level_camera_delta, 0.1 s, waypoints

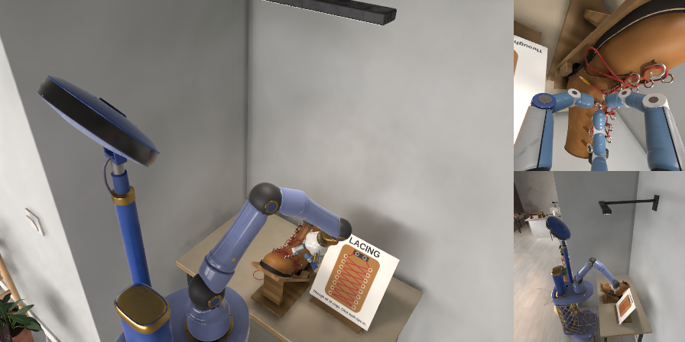R 194 1152 1114, -40 83 38, -65 -56 52, 19, tips 0 -17 132, 15 9 133, -15 8 132. Base. Camera 2174, 1 57 82, 100 -2 0

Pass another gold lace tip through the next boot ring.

R513540497524486549500i500500500m499500499 B500500500
